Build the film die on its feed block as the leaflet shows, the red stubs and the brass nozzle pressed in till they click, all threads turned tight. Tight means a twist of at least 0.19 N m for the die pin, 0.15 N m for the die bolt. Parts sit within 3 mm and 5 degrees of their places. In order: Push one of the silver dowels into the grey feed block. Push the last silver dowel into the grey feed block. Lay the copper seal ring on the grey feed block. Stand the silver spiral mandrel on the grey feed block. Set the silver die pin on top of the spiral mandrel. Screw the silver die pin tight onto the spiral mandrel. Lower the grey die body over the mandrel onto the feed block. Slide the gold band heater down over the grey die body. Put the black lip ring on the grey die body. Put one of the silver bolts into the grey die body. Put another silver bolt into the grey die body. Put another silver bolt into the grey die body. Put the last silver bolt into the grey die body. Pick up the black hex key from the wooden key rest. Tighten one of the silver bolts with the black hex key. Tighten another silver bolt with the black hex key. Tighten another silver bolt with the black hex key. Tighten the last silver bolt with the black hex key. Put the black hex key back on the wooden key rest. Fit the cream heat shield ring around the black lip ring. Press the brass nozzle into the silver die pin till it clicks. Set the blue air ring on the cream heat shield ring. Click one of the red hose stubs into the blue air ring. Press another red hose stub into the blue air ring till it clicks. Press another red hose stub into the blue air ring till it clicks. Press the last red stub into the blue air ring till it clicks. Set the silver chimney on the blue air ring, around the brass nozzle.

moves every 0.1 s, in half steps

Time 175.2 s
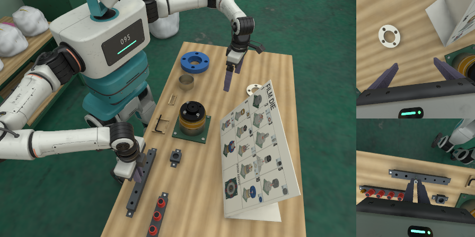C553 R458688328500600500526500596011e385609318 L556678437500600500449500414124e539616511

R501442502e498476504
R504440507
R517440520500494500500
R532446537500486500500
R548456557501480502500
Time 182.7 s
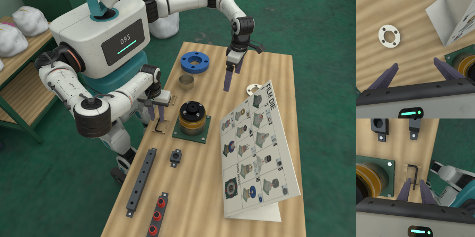C553 R471700401500600500404500527031e442610335 L556678438500600500449500414124e539616511

R502528492
R501528497
R500516500500498500500
hold
R500500500
R500500500500500500469
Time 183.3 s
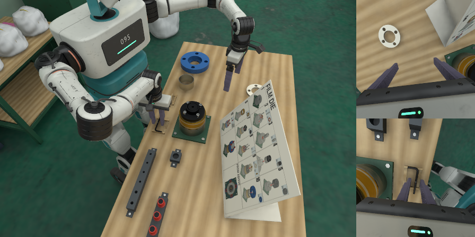C553 R471705400500600500403500526031e442613335 L556678438500600500449500414124e539616511

hold
hold
hold
hold
hold
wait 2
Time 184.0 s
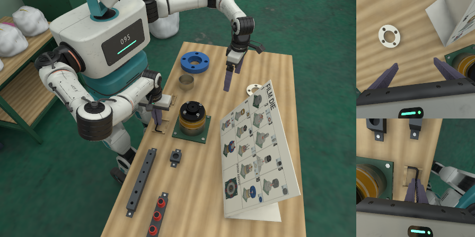C553 R471705400500600500404500526006e442613335 L556678438500600500449500414124e539616511

R500476500
R502452499500502500500
R502446496501506506500
R502450492505512516500 L496498498500498500460
R504454491509520523500 L478488487497492502460
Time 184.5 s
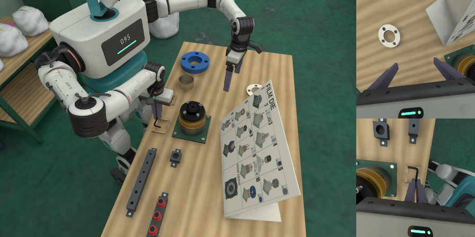C553 R471694400495600502405495531006e440608334 L556677437500600500450500413124e539616510

R504456491511524526500 L455476476493486504460
R506458490511524526500 L435464465490480503500
R507458489511524526500 L420456459487476505460
R507458489514524527500 L415454455485474506460
R507458491515524526500e496500498 L415454455487474505460
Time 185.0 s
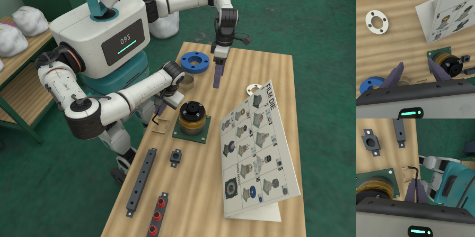C553 R473681397471594519421465550006e438608333 L536666427498599488470488405083e539613509

R508458490516524523500e492498495 L415454455487474505460
R508456490516524523500 L417454454485474506460
R509454492518524522500 L417454454484474505478
R511456491520524521500 L417454454486474504500e501466467
R511456491521526520500 L417454454486474504500
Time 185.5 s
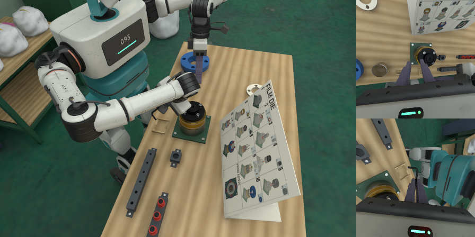C553 R476669394459581543443441558006e437609332 L513654414499597475494475403028e540607501

R511454491521526520500 L417454454485474502500
R512454493523524519500 L419454455484474500500
R514454492523524519500 L419454455484472500500
R514454492525524518500 L417462454486472499500
R514454492525524515500 L414468454486474499500
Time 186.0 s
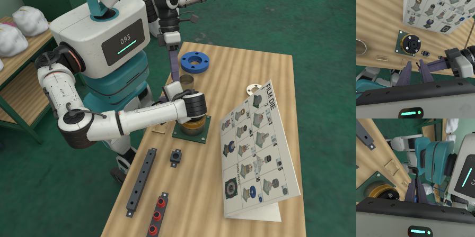C553 R480656392460561568469421552006e434613329 L491642402508592463517462409028e537594484

R514458492523522512500 L413476452485474498500e457438416
R512464493520518509500 L413484452485474498500e446438413
R508478498510510506500 L422498451486476497500e440450412
R504492500504504502500 L436512455489478497500e443466420
R501500502 L466528462493488500500e465492446
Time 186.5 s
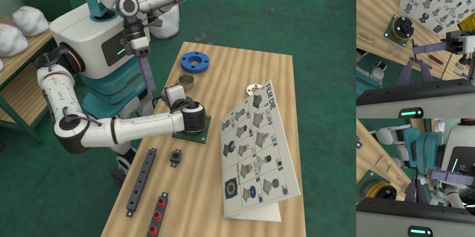C553 R482650391465550579479413546006e431615328 L470641389521587455535451420028e522579460

L495538473
L507528484
hold
hold
hold
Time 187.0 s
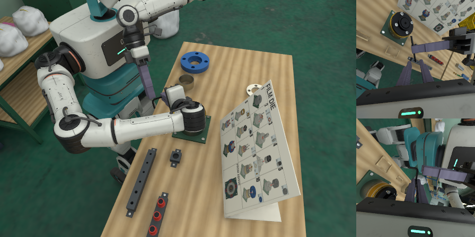C553 R482650391465550579479413546006e431615328 L471646386520587455535450421028e521582456

hold
L504510495
L506520490498498501500
L506524487
L506522490
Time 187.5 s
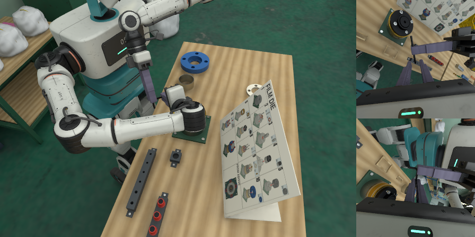C553 R482650391465550579479414546006e431615328 L472650384520587454536450421028e522584455

L504512495
hold
L500500500
L500500500500500500472
hold
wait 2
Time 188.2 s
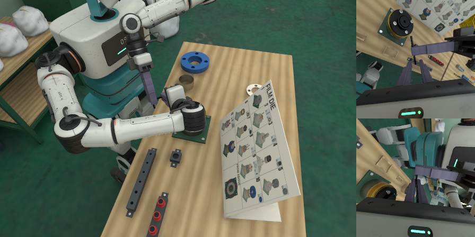C553 R482650391465550579479414546006e431615328 L472651384520587454536450421016e522584455

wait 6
R500500500500500500520
hold
hold
hold
hold
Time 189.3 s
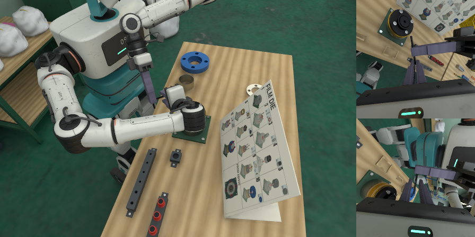C553 R482650391465550579479413546026e431615328 L472651384520587454536450421005e522584455

hold
R504494491
R511484475
R508480455
R495482440
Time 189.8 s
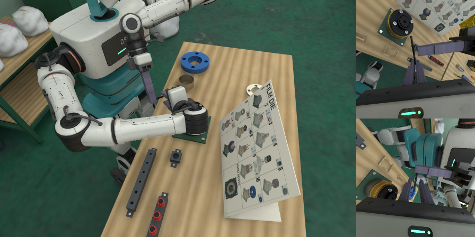C553 R483647386465550579479413546026e432614328 L472651384520587454536450421005e522584455

R473494435 L510502506504500502500
R449512438e452498475 L528506516512498504500
R441520449 L547510528520496509500
R448518459 L561512536526494512500
R466512474 L570514542529494513500
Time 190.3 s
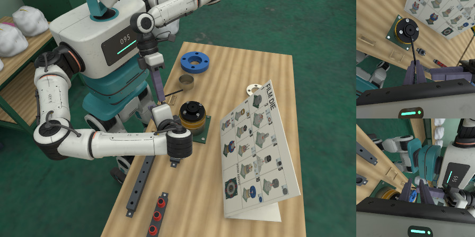C553 R471649370465550579479413546026e420615322 L482653389515593466541463416005e528588461

R486506488 L571514544532494514500
L571512544532494514500
R500500500 L570512542530494515500
L562516537526494512500
L549524531521494508500
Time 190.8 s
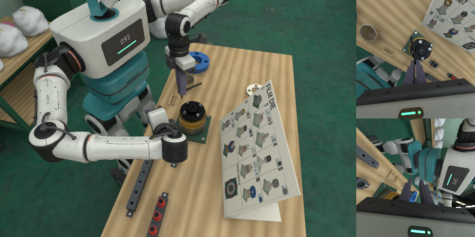C553 R470650369465550579479413546026e418615322 L499656400503600491548491413005e534596471

L531534521515496505500
L514544508
L503536501500476500500
L500516500500436500500e498494501
L500504500500406500500e495480503
